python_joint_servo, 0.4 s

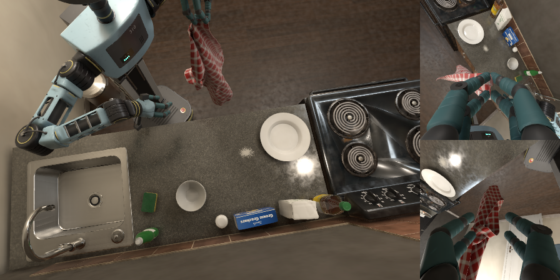R joints 114 78 -96 135 -63 60 46, 375 -122 1260, 18 62 -77, -96 -8 -28, 50, tips 19 -33 131, 19 33 131, -19 34 131, -19 -34 131. L joints 144 32 -83 79 -62 103 -17, 420 105 1561, 45 -22 -86, 18 -93 33, 0, tips 18 5 132, 19 -5 132, -19 -6 132, -19 7 133. Torso joints 857. Camera 740 -278 2153, -13 17 -98, 81 59 -1
right.servo_j([1.981, 1.354, -1.674, 2.349, -1.094, 1.052, 0.795])
right.gripper.move(0.050)
right.move_thumb(0.019, -0.033, 0.131)
right.move_index(0.019, 0.033, 0.131)
right.move_middle(-0.019, 0.034, 0.131)
right.move_ring(-0.019, -0.034, 0.131)
left.servo_j([2.519, 0.551, -1.455, 1.374, -1.089, 1.806, -0.289])
left.gripper.move(0.000)
left.move_thumb(0.018, 0.005, 0.132)
left.move_index(0.019, -0.005, 0.132)
left.move_middle(-0.019, -0.006, 0.132)
left.move_ring(-0.019, 0.007, 0.133)
torso.move(0.857)

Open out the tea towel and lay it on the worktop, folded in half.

right.servo_j([1.808, 1.513, -1.749, 2.276, -0.849, 0.885, 0.487])
right.move_middle(-0.019, 0.033, 0.131)
left.servo_j([2.519, 0.551, -1.455, 1.373, -1.090, 1.806, -0.290])
left.move_thumb(0.019, -0.021, 0.116)
left.move_index(0.019, 0.032, 0.105)
left.move_middle(-0.019, 0.032, 0.104)
left.move_ring(-0.019, -0.032, 0.104)
